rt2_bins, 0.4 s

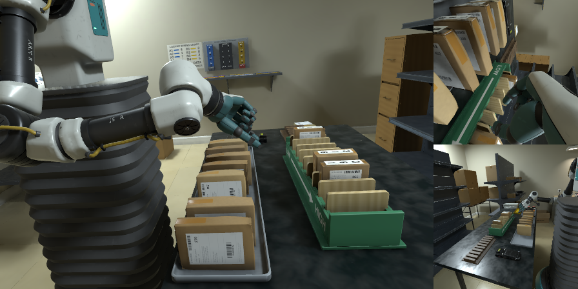R 470 -190 903, 73 -1 -68, 0 100 -1, 19, tips 15 23 124, 15 71 125, 6 44 74, -10 40 66, -22 39 59. Base. Camera 440 -790 1093, -9 95 -31, 99 7 -9

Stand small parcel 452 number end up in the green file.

0 57 139 119 129 92 127 204 128 128 128 128 128 128 128 128 128 128 128 128 128 128 128 128 128 128
